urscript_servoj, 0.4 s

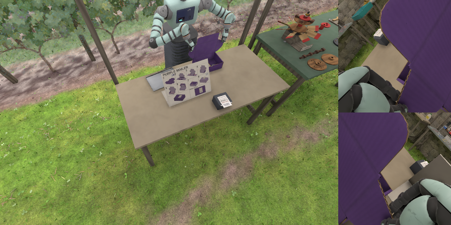R joints 58 46 -40 127 91 -115 97, 435 -88 987, -12 6 -99, 95 31 -9, 3, tips 12 29 105, 17 44 106, 3 44 105. L joints 33 58 -9 126 99 -110 66, 440 243 987, -12 -5 -99, -94 34 9, 0, tips 14 -31 104, 18 -42 105, 4 -41 104. Torso joints 247. Base. Camera 1569 -717 1964, -50 17 -85, 37 93 -3
servoj([1.0142, 0.7977, -0.6908, 2.2097, 1.5877, -2.0127, 1.6862]) # right
rq_move(246) # right
set_thumb([0.012, 0.029, 0.105]) # right
set_index([0.017, 0.044, 0.106]) # right
set_middle([0.003, 0.044, 0.105]) # right
servoj([0.5808, 1.0071, -0.1638, 2.1971, 1.7296, -1.9204, 1.1494]) # left
rq_move(255) # left
set_thumb([0.014, -0.031, 0.104]) # left
set_index([0.018, -0.042, 0.105]) # left
set_middle([0.004, -0.041, 0.104]) # left
set_torso([0.247])
set_base([0.000, 0.000, 0.0000])

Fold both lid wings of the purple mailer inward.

servoj([0.8908, 0.7061, -0.5224, 2.0803, 1.5529, -1.7511, 0.9490]) # right
rq_move(255) # right
set_thumb([0.017, 0.063, 0.088]) # right
set_index([0.016, 0.026, 0.095]) # right
set_middle([0.004, 0.033, 0.099]) # right
servoj([0.5889, 0.8516, -0.0750, 2.0273, 1.8502, -1.8532, 0.5494]) # left
set_thumb([0.017, -0.060, 0.088]) # left
set_index([0.015, -0.021, 0.094]) # left
set_middle([0.004, -0.034, 0.100]) # left
set_base([0.000, 0.000, -0.0003])
